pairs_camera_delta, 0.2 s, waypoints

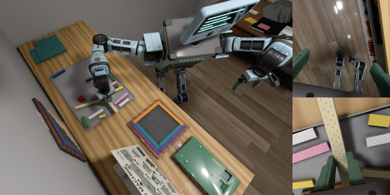R -253 22 1017, -3 54 84, -77 53 -36, 21. L 536 -57 825, -3 53 85, -98 15 -12, 110. Base. Camera 948, 3 -53 -85

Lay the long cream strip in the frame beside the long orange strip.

R: position x=+50 y=+9 z=-4 rotation rx=-0.3 ry=+1.7 rz=+3.0 grip=-8 | L: position x=+0 y=+0 z=+0 | base forward=+0 left=+0 turn_left=+0.0
